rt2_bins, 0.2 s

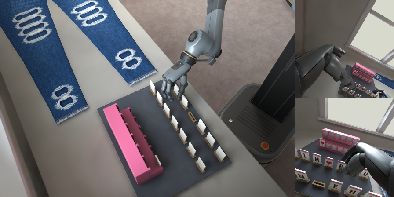R 542 -276 117, 32 32 -89, 90 -41 18, 18, tips 16 29 124, 25 64 124, 6 64 124, -13 40 67. L 528 152 398, 23 -85 -47, -96 -26 0, 96, tips 17 13 122, 29 -106 124, 6 -107 125, -18 -107 121. Camera 951 14 946, -34 -37 -86, -69 72 -4

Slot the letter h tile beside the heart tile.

0 103 114 126 129 132 131 206 128 128 128 128 128 128 128 128 128 128 128 128 128 128 128 128 128 128 0 128 128 128 128 128 128 128 128 128 128 128 128
